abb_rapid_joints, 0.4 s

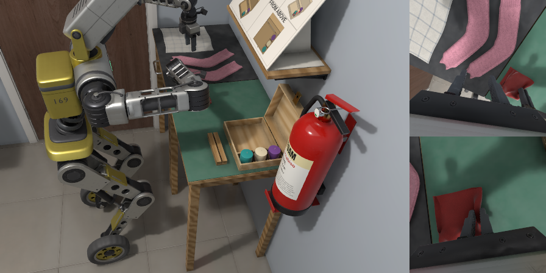R joints 94 10 -107 103 -118 77 -75, 452 20 17, 46 -1 -89, -9 -100 -4, 12. L joints 106 49 -97 93 -84 91 52, 492 256 142, 9 1 -100, 16 -99 0, 49. Torso joints 318. Base. Camera 53 -1061 991, 27 64 -72, 94 -32 6
T_ROB_R: MoveAbsJ [93.6,9.9,-106.8,102.5,-118.2,76.7,-74.8], vmax, fine, tool0;
T_ROB_R: g_MoveTo 11.9;
T_ROB_L: MoveAbsJ [105.5,49.5,-97.1,92.9,-83.8,91.1,52.1], vmax, fine, tool0;
T_ROB_L: g_MoveTo 49.3;
Set_torso [317.7];
Set_base [0.0,0.0,0.0];

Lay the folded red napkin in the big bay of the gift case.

T_ROB_R: MoveAbsJ [93.0,8.4,-106.7,100.7,-117.9,76.5,-74.9], vmax, fine, tool0;
T_ROB_R: g_MoveTo 2.6;
T_ROB_L: MoveAbsJ [105.5,49.4,-97.0,92.6,-83.7,91.1,51.9], vmax, fine, tool0;
Set_base [0.0,0.1,0.0];
